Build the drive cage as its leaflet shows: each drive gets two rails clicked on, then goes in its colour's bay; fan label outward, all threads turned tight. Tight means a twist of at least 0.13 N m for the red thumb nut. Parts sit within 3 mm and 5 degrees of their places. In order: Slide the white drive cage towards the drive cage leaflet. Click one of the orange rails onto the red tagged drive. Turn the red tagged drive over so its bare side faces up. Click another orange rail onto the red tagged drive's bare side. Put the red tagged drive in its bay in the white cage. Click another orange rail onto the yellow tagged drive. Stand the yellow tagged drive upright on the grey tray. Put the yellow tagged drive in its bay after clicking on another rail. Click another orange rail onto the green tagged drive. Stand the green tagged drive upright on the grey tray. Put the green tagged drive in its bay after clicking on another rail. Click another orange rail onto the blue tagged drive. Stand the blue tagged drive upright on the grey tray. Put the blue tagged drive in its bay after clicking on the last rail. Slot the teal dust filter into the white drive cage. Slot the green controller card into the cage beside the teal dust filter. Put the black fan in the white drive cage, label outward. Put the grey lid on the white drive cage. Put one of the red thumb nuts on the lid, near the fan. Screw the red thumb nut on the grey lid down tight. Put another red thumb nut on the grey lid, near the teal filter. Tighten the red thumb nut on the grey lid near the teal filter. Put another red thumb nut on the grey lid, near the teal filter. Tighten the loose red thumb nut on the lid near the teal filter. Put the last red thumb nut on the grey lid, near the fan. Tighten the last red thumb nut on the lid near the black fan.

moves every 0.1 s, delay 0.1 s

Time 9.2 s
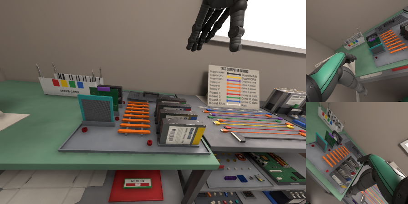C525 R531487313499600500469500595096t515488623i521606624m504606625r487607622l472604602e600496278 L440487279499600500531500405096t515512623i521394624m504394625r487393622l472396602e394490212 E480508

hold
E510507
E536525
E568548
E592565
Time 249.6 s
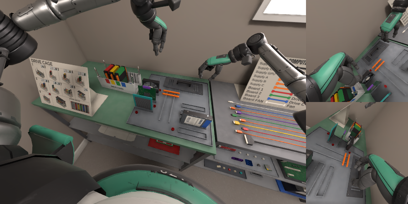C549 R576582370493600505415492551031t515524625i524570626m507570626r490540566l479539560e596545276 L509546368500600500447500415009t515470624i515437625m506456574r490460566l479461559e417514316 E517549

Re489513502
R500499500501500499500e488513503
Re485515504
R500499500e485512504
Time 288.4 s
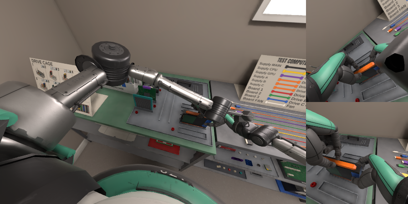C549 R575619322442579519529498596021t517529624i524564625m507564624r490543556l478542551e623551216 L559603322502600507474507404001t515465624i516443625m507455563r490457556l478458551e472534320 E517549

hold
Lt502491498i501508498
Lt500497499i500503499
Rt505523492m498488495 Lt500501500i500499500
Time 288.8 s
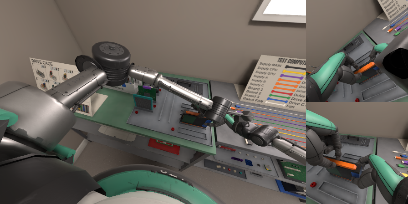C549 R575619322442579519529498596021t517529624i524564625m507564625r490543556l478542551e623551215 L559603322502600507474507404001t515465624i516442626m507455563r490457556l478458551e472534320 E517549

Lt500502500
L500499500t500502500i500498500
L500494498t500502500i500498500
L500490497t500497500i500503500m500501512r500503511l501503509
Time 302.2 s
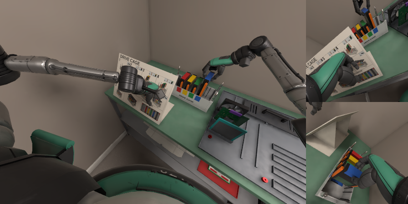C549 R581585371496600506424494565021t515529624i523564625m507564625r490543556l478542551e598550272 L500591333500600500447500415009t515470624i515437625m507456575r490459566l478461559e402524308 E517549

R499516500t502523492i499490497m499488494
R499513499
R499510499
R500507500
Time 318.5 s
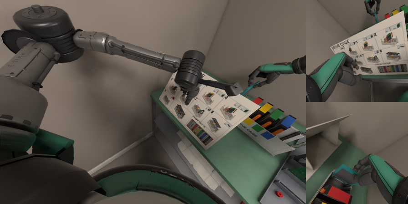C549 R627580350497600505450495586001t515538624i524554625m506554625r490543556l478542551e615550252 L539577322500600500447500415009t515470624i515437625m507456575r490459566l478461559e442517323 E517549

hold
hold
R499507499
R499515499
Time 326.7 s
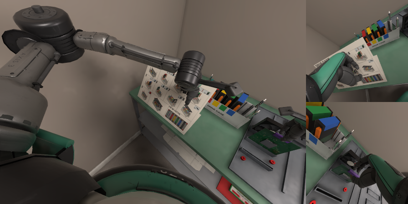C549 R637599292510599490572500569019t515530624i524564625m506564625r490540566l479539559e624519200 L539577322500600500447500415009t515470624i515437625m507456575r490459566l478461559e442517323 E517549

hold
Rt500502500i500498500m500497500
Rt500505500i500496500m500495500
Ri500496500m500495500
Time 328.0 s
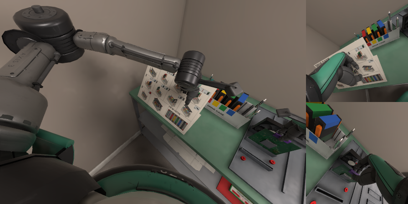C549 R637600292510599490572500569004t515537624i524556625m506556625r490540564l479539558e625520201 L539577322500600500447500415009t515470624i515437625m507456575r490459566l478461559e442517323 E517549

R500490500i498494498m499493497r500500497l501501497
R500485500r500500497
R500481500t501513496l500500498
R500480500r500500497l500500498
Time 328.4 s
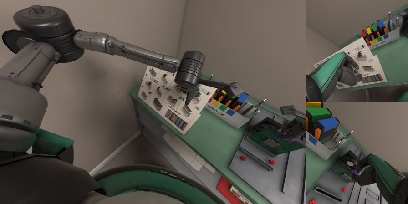C549 R637596292510599491572499569003t515537624i523556626m506555625r490540561l479540555e624518200 L539577322500600500447500415009t515470624i515437625m507456575r490459566l478461559e442517323 E517549

R499483500
R500489500
Rr500501498l500501498
hold
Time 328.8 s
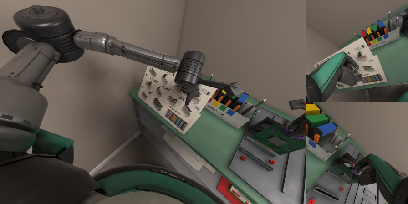C549 R637590292510599491572499569003t515537624i523556626m506555625r490540558l479540553e623514199 L539577322500600500447500415009t515470624i515437625m507456575r490459566l478461559e442517323 E517549

hold
R499489501i499493497r499501499l500501499
R499477502
R498463504
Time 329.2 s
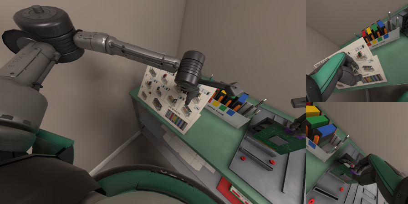C549 R637587293510599491572500569003t515537624i523556625m506555625r490541557l478541551e623514198 L539577322500600500447500415009t515470624i515437625m507456575r490459566l478461559e442517323 E517549

R497452506i499494498r500502499
R496448507499499500500
R496450508499498500500
R494462512500495500500
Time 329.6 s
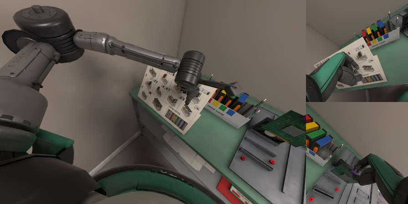C549 R636566295510599490571500570003t515537624i523556625m506555625r490543556l478542551e622511197 L539577322500600500447500415009t515470624i515437625m507456575r490459566l478461559e442517323 E517549

R492474516500493500500
R492479517500493500500
R491482520500491500500e508568534
R484487530501484500500e501565547
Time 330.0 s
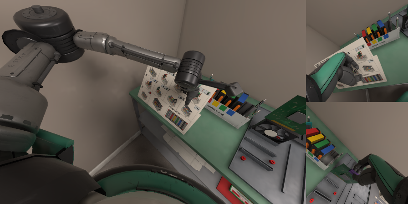C549 R632555302510599492564500577003t515537624i523556625m506555625r490543556l478542551e626525204 L539577322500600500447500415009t515470624i515437625m507456575r490459566l478461559e442517323 E517549

R476491541501477499500
R473496545500475499500
R474499545501474499500
R475500544501474500500
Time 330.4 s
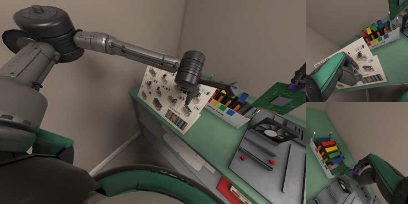C549 R623552319513599496535500594003t515537624i523556626m506555625r490543556l478542551e625546224 L539577322500600500447500415009t515470624i515437625m507456575r490459566l478461559e442517323 E517549

R476500543501475500500
R476501543502475500500
R476501543502475500500
R476501543502475500500
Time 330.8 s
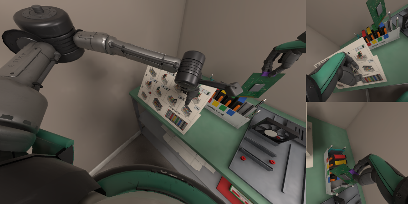C549 R612552339513599502497499600003t515537624i523556626m506555625r490543556l478542551e620550242 L539577322500600500447500415009t515470624i515437625m507456575r490459566l478461559e442517323 E517549

R476500544501475501500
R476500544501475501500
R477500544502475500500
R478501544502475500500
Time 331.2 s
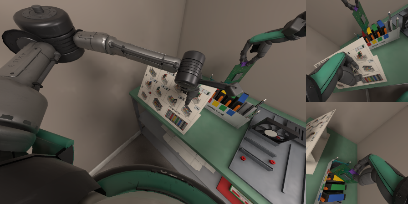C549 R602552358511599507460498592003t515537624i523556626m506555625r490543556l478542551e611548260 L539577322500600500447500415009t515470624i515437625m507456575r490459566l478461559e442517323 E517549

R479500541502477500500
R484500532502482500500
R490500521501488500500
R496500510501494500500
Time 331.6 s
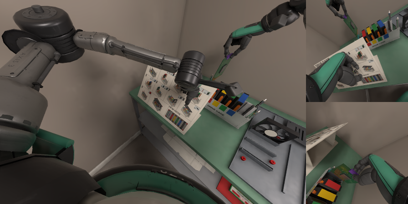C549 R593553374508599511433497574003t515537624i523556626m506555625r490543556l478542551e598539276 L539577322500600500447500415009t515470624i515437625m507456575r490459566l478461559e443517323 E517549

hold
hold
hold
hold
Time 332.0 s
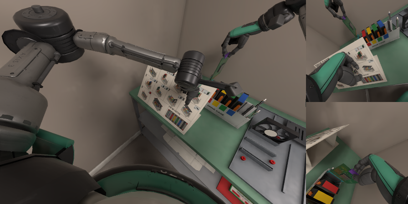C549 R593553376508599512431496572003t515537624i523556626m506555625r490543556l478542551e595536278 L539577322500600500447500415009t515470624i515437625m507456575r490459566l478461559e442517323 E517549

hold
R502506500
R504513499499499501500
R503520499
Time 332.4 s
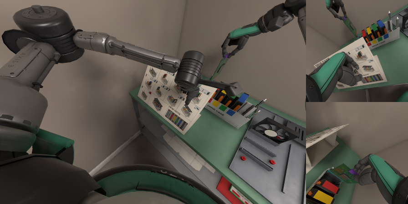C549 R593555376507599512431496572003t515537624i523556626m506555625r490543556l478542551e596537278 L539577322500600500447500415009t515470624i515437625m507456575r490459566l478461559e443517323 E517549

R501525500
R500529500
R499529500
R499525500
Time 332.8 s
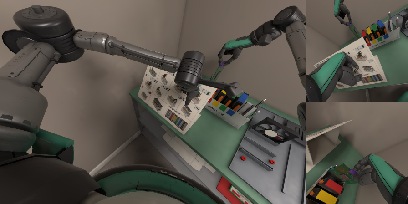C549 R594565376507599512430496572003t515537624i523556626m506555625r490543556l478542551e596542277 L539577322500600500447500415009t515470624i515437625m507456575r490459566l478461559e442517323 E517549

R499519499
R500510499
R500503499
hold
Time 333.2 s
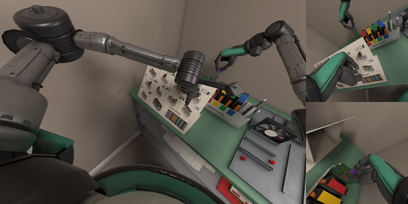C549 R594573376507599512431496572003t515537624i523556626m506555625r490543556l478542551e596547276 L539577322500600500447500415009t515470624i515437625m507456575r490459566l478461559e442517323 E517549

hold
R500499500
hold
hold
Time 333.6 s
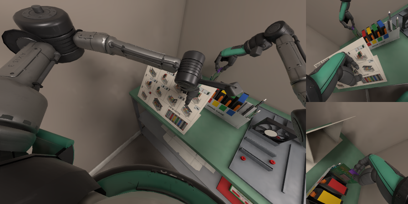C549 R594574376507599512431496572003t515537624i523556626m506555625r490543556l478542551e596547276 L539577322500600500447500415009t515470624i515437625m507456575r490459566l478461559e442517323 E517549

R500502499
R501505499500499500500t500513496i499493497m500494498
R501508499
R500510500
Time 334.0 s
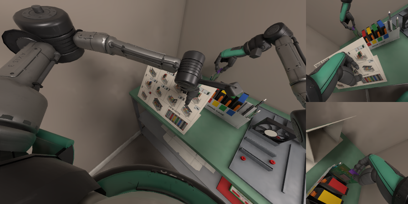C549 R594575375507599512430496571003t515537624i523556625m506555626r490543556l478542551e596547275 L539577322500600500447500415009t515470624i515437625m507456575r490459566l478461559e442517323 E517549

R500510500
R500508500
R499507499
hold
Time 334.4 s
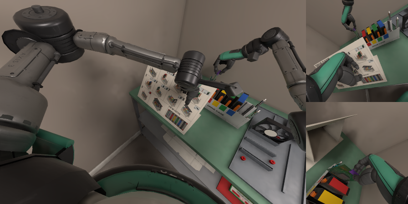C549 R594578376507599512430496571003t514537625i523555625m506556626r490543556l478542551e596549275 L539577322500600500447500415009t515470624i515437625m507456575r490459566l478461559e442517323 E517549

Rt503513495i499495498m499493496
R500504499
hold
hold
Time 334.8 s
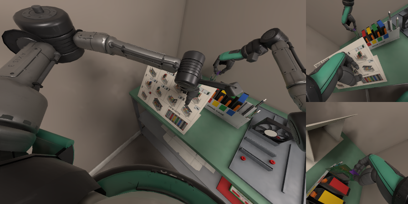C549 R594579376507599512430496571003t514537624i523555625m506556626r490543556l478542551e596549275 L539577322500600500447500415009t515470624i515437625m507456575r490459566l478461559e442517323 E517549

R500497499
R500492499
R500487499
R500486499
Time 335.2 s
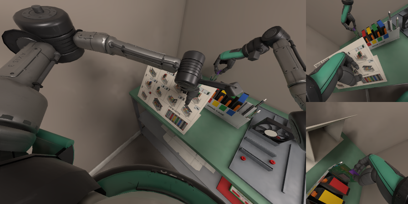C549 R594577375507599511430496571003t515537624i523556625m506555625r490543556l478542551e596548275 L539577322500600500447500415009t515470624i515437625m507456575r490459566l478461559e442517323 E517549

R500491499
hold
hold
R499502500503503496500
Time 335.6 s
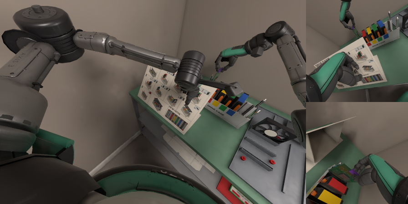C549 R594574375507599512430496571003t515537624i523556625m506555625r490543556l478542551e596547275 L539577322500600500447500415009t515470624i515437625m507456575r490459566l478461559e442517323 E517549

R498505500506504493500
R498508499504503495500
R499509499
R499510500
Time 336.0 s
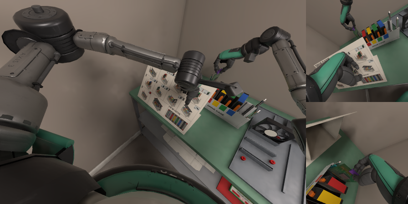C549 R594576375514598516433497574003t515537624i523556625m506555625r490543556l478542551e598552272 L539577322500600500447500415009t515470624i515437625m507456575r490459566l478461559e442517323 E517549

R499509500
R500505500
R500501500501500500500
hold
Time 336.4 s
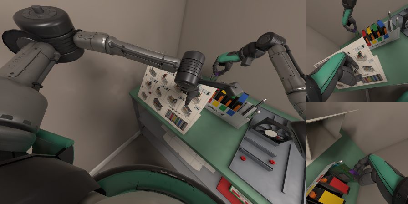C549 R594580375514598516433497574003t515537624i524556625m506555625r490543556l478542551e598553271 L539577322500600500447500415009t515470624i515437625m507456575r490459566l478461559e442517323 E517549

R500499499
Rt503513496
hold
R500501500
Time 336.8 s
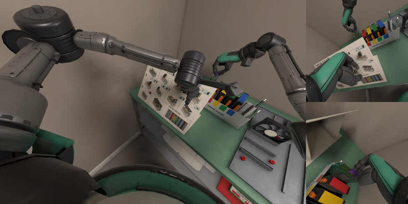C549 R594580375514598517433497574003t515537624i524556625m506555625r490543556l478542551e598554271 L539577322500600500447500415009t515470624i515437625m507456575r490459566l478461559e442517323 E517549

R500507500e502500498
R499514499
R499520499
R499524500
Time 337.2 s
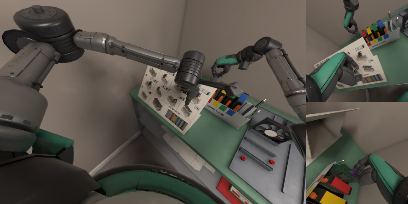C549 R594584375514598517433497574003t515537624i524556625m506555625r490543556l478542551e598554270 L539577322500600500447500415009t515470624i515437625m507456575r490459566l478461559e442517323 E517549

R499525500
R499524500
R499520500
R499514500
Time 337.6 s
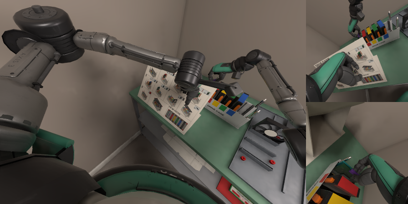C549 R594595375514598517433497574003t515537624i524556625m506555625r490543556l478542551e597558269 L539577322500600500447500415009t515470624i515437625m507456575r490459566l478461559e442517323 E517549

R499510499
R499508499
R499504500
hold
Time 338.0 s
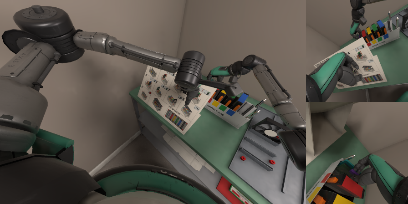C549 R593599375514598517433497574003t515537624i523556625m506555625r490543556l478542551e596560269 L539577322500600500447500415009t515470624i515437625m507456575r490459566l478461559e442517323 E517549

hold
Rt502507498i500497499m500497499
Rt500499500i500499500m500499500
Ri500501500m500501500
Rt500499500i500502500m500502500
R500493499t500499500i500503500m500503500
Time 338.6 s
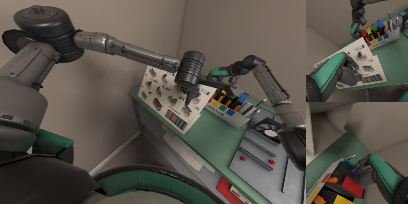C549 R593599375514598517433497574005t515535625i524556625m506555625r490543556l478542551e596560269 L539577322500600500447500415009t515470624i515437625m507456575r490459566l478461559e442517323 E517549

R500486499t500498499i500504500m500504500
R501479500t500497500i500504500m500504500
R500475500t500498500m500504500r500498504l500499503
R500469500r500499504
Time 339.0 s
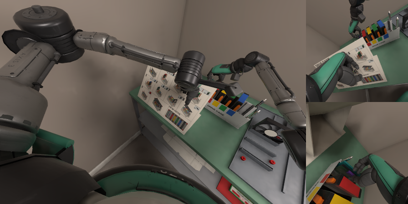C549 R594594375514598517433497574011t514533624i524559625m506559625r490543556l478542551e597559269 L539577322500600500447500415009t515470624i515437625m507456575r490459566l478461559e442517323 E517549

R501466500r500498507l501498506
R500470500r500500504l500499503
R500479500i500501501r500500504l500500503
R500489500r500500502l500500502
